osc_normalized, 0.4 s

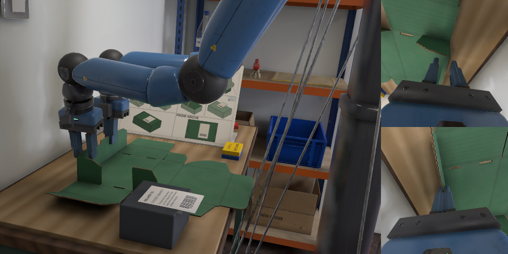R 546 -68 71, 0 0 -100, -100 1 0, 3. L 543 83 80, 0 -19 -98, 100 0 0, 30. Base. Camera 85 901 437, 21 -93 -28, -97 -24 7

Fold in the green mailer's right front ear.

[0.000, 0.000, 0.000, 0.000, 0.000, 0.000, 1.00, -0.002, 0.000, -0.078, 0.000, 0.000, 0.000, 1.00, 0.000, 0.000, 0.000]
